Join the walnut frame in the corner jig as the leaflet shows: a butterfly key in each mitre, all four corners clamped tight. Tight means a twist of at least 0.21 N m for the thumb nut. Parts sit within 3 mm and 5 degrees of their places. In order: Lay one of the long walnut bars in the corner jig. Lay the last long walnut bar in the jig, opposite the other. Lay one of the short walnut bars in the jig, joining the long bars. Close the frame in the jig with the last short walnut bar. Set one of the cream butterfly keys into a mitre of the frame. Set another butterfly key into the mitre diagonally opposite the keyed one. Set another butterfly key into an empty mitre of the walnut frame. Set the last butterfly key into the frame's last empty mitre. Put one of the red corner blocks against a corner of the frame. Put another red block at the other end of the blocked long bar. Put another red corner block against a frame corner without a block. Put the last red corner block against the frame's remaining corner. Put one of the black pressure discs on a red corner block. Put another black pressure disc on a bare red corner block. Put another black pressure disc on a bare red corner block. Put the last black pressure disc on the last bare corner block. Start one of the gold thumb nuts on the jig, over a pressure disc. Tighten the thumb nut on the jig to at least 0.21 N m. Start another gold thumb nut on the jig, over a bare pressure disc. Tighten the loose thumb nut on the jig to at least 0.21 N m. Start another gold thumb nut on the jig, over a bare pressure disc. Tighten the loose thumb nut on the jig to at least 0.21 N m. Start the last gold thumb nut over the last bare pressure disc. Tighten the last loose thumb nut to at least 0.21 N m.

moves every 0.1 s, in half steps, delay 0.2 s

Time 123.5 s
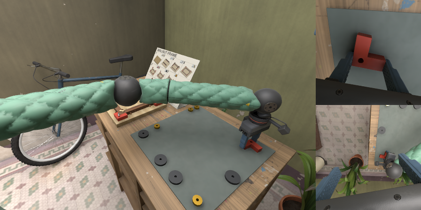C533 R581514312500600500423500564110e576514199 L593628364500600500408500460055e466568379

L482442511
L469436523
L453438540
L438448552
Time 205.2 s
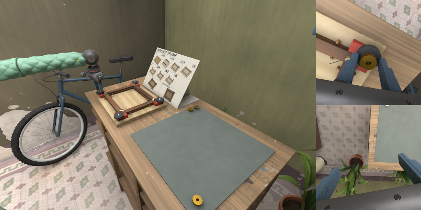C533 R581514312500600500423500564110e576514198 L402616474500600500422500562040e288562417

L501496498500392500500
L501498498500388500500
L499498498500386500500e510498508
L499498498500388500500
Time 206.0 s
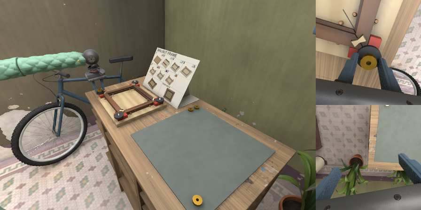C533 R581513312500600500423500564110e576514199 L402616474500600500437500423038e288562417

L499496498500388500500e512500507
L499498498500390500500
L499498498500390500500
L499498498500388500500
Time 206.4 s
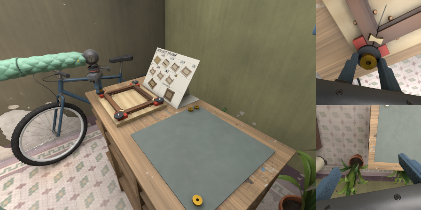C533 R581513312500600500423500564110e576514198 L402616474500600500512500401038e288562417

L501494498502388499500e512502507
L501496498501388502500
L499496496500390500500
L499496496500388500500e512502507
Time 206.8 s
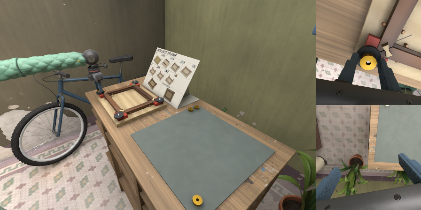C533 R580514312500600500423500564110e576514198 L402616474500600500581500441038e289562417

L498496499500388500500
L499496498500392500500
L499498498500390500500
L501496498501388502500e513498509
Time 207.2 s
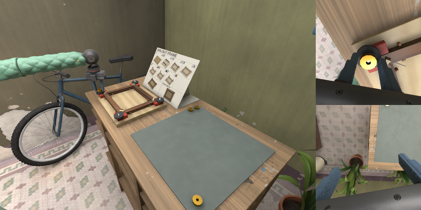C533 R581514312500600500423500564110e576514198 L402616474500600500598500518038e288562417

L501496498501390502500
L499494498500390500500
L499494498500388500500
L499498496500390500500
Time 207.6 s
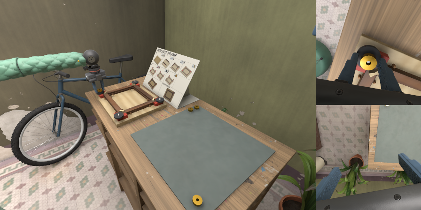C533 R581514312500600500423500564110e576514199 L402616474500600500554500584038e289562417

L501498496500416500500
L499496498500458500500
hold
hold
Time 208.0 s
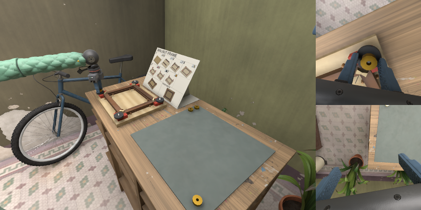C533 R581514312500600500423500564110e576514199 L402616474500600500499500600038e289563417

L499498498500504500462
L499498498500514500500
L499496496500528500500e512498507
L499496498500562500500
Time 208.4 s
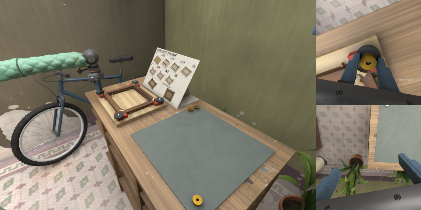C533 R581514312500600500423500564110e576514199 L402616474500600500503500600027e289563417

L499496498500594500500
L499496498500608500500
L499496498500608500500e512500507
L499496496500608500500
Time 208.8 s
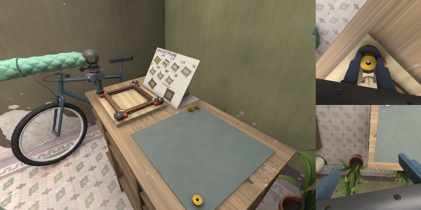C533 R581514312500600500423500564110e576514198 L402616474500600500559501581027e289563417

L499496496500614500500
L499496496500610500500
L499496496500610500500e510496508
L499496496500610500500
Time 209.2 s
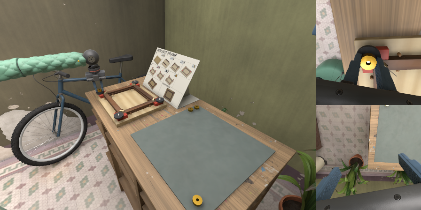C533 R581514312500600500423500564110e576514198 L402616474499600500599501513027e289563417

L499496498500612500500
L499496498500610500500
L499496498500612500500
L499496496500612500500
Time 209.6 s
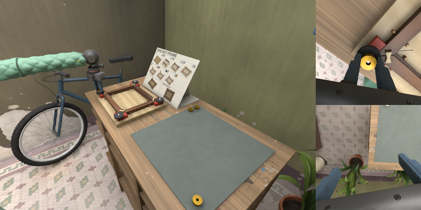C533 R581513312500600500423500564110e576515199 L402616474500600500578501437027e289562417

L499496496500614500500e512498507
L499496496500610500500
L499496498500610500500
L499496498500612500500
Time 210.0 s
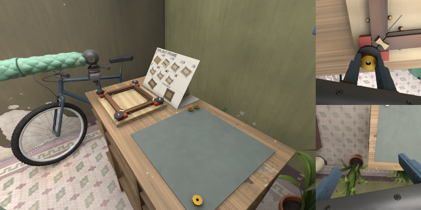C533 R581513312500600500423500564110e576514198 L402616474500600500508501400027e288562417

L499496498500610500500e512502507
L499496498500614500500
L499496498500612500500
L499496498500612500500e512502507
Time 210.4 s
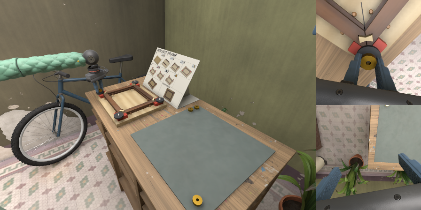C533 R581514312500600500423500564110e576514198 L402616474500600500432500426027e288562417

L499496498500610500500
L499496498500612500500
L499496498500610500500
L499496498500612500500e510496508
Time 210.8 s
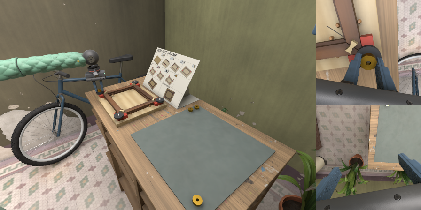C533 R581514312500600500423500564110e576514198 L402617474500600500400500499027e288562417

L499496498500610500515
L499496498500574500511
L499496498500518500500
L499496496500462500500
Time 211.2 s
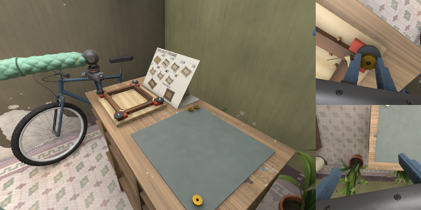C533 R581514312500600500423500564110e576514199 L402616474500600500424500565035e288562417

L501496496500416500500
L501496498500394500500
L501496498500386500500e512502507
L499498498500386500500
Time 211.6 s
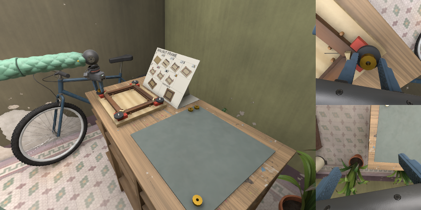C533 R581514312500600500423500564110e576514199 L402616474500600500402500521038e288562417

L499498498500388500500
L499498496500386500500
L499494498500386500500e512500507
L499496498500384500500
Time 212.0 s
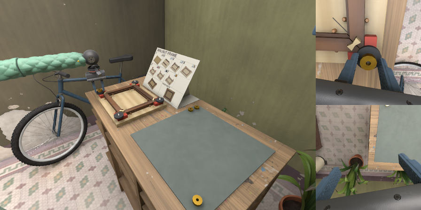C533 R581514312500600500423500564110e576514198 L402617474500600500418500442038e288563417

L499496498500386500500
L499498496500386500500
L499496498501388502500e510498508
L499496498501386502500
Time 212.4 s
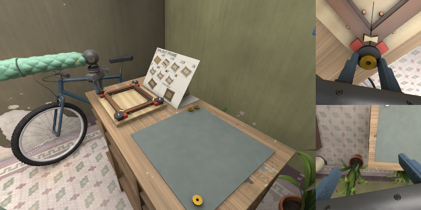C533 R581514312500600500423500564110e576514198 L402617474500600500489500401038e288563417

L501494498500386500500
L501496498500386500500
L499496498500386500500
L499496496500388500500e510500506
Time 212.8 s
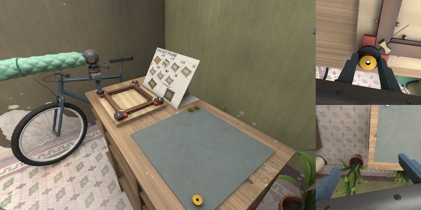C533 R581514312500600500423500564110e576514199 L402616474500600500567500426038e289562417

L499498496500386500500
L499498498501386502500
L499498498501384502500
L499494498502384499500
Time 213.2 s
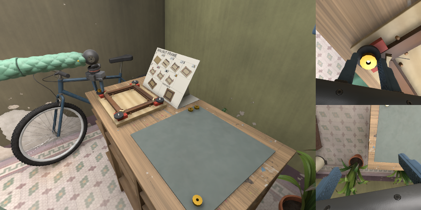C533 R580514312500600500423500564110e576514198 L402617474500600499600500499038e289562417

L499496498500386500462e510500506
L499496498500424500500
L501496498500478500500
L499498496500540500500
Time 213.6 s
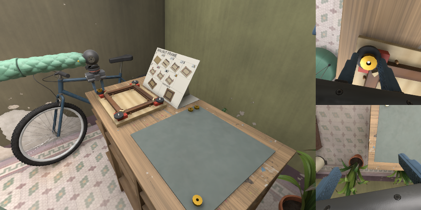C533 R580513312500600500423500564110e576513198 L402616474500600500574500567029e288562417

L499498496500584500500
L499498496500608500500
L499498496500616500500e510496508
L499498496500620500500
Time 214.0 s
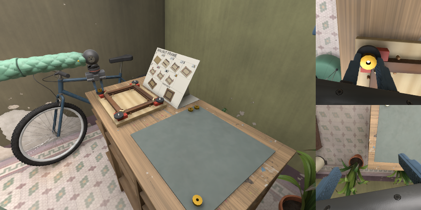C533 R581514312500600500423500564110e576513198 L402616474500600500597500525028e288563417

L499498498500618500500
L499498498500618500500
L499498498500616500500
L499498498500616500500
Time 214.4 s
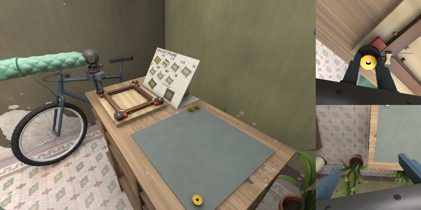C533 R581513312500600500423500564110e576514199 L402616474500600500583500444028e289562417

L499498498500614500500e510500506
L499498498500614500500
L499498498500614500500
L499498498500604500500
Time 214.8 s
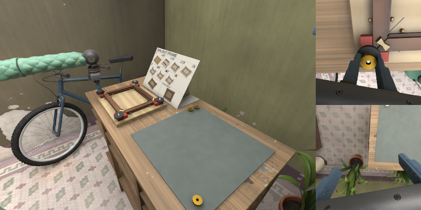C533 R581513312500600500423500564110e576514198 L402616474500600500512500401028e289562417

L499498498500592500500e510500506
L499498496500578500500
L499498496500564500500
L499498496500550500500
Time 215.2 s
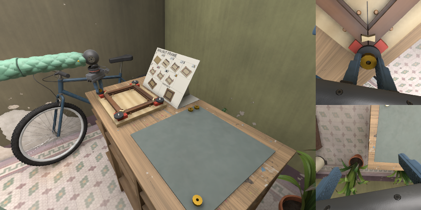C533 R581513312500600500423500564110e576513198 L402616474500600500446500416028e289562417

L499498498500542500500
L499498498500526500500
L499498498500512500500
hold
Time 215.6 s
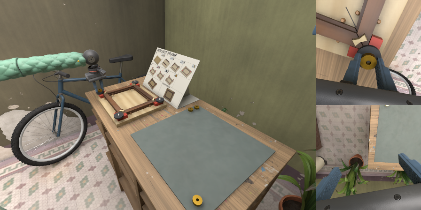C533 R581514312500600500423500564110e576513198 L402616474500600500424500435028e289562417

hold
L499498496500510500500
L499498496500528500500
L499498496500562500500
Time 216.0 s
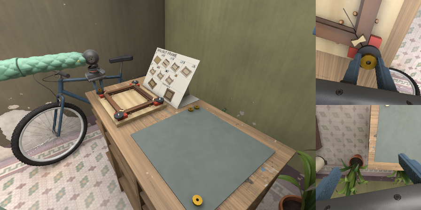C533 R581514312500600500423500564110e576513198 L402616474500600500421500439028e289562417

L499498496500586500500
L499498496500566500500
L499498498500528500500
hold
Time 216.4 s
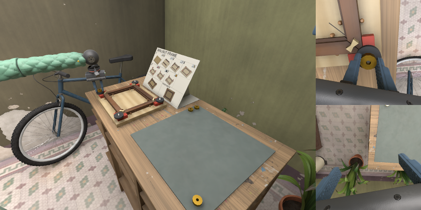C533 R581514312500600500423500564110e576513198 L402616474500600500402500481028e288563417

hold
L499498496500512500500
L499498496500530500500
L499498496500562500500
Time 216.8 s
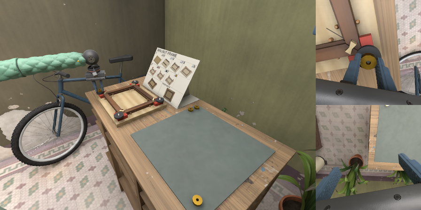C533 R581514312500600500423500564110e576513198 L402616474500600500401500487028e288563417

L499498496500586500500e512500507
L499498496500566500500
L499498496500528500500
hold
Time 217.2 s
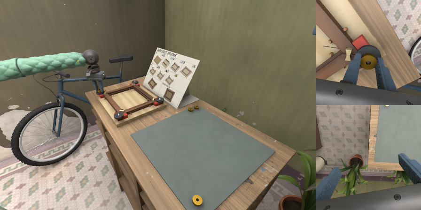C533 R581514312500600500423500564110e577513198 L402616474500600500406500534028e288562417

hold
L499498496498512501500
L499498496498528501500
L499498498500556500500
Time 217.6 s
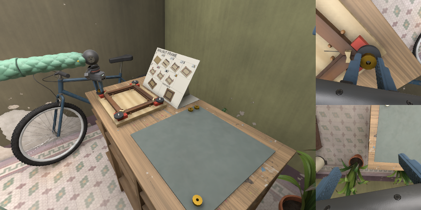C533 R581514312500600500423500564110e577513198 L402616474500600500408500539028e288562417

L499498498500574500500
L499498496500554500500
hold
L499498498500506500500
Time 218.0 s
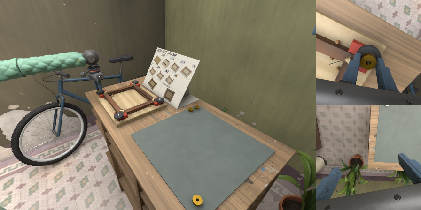C533 R581514312500600500423500564110e577513198 L402617474500600500430500572030e288563417

hold
hold
L501498498500488500514
L499498498500470500509
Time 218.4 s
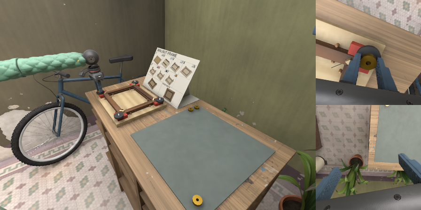C533 R581514312500600500423500564110e577513198 L402617474500600500432500573029e288563417

L499498498500442500500e512500507
L499496498500414500500
L501494498500402500500
L499496496500400500500
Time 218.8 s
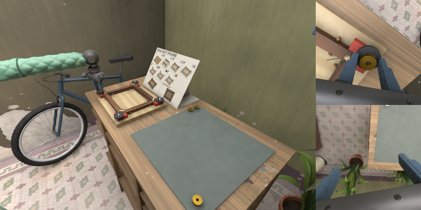C533 R581514312500600500423500564110e577513198 L402617474500600500408500540038e289562417

L499496498502398499500e512502507
L499496498502398499500
L499496498500398500500
L499496496500398500500
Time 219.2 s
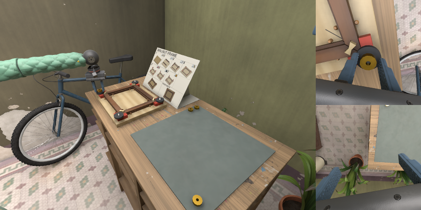C533 R581514312500600500423500564110e577513198 L402617474500600500405500468038e288563417

L501496498500398500500e510498508
L499496498500398500500
L499494498500400500500
L499496498500408500462
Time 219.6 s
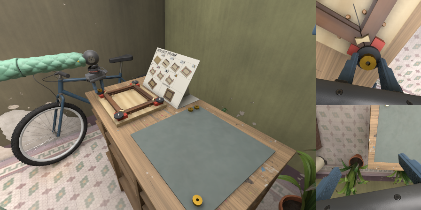C533 R581514312500600500423500564110e576514198 L402617474500600500453500412038e288563417

L499498496500452500500
L499498498500506500500
L499496498500552500500
L499496498502576499500
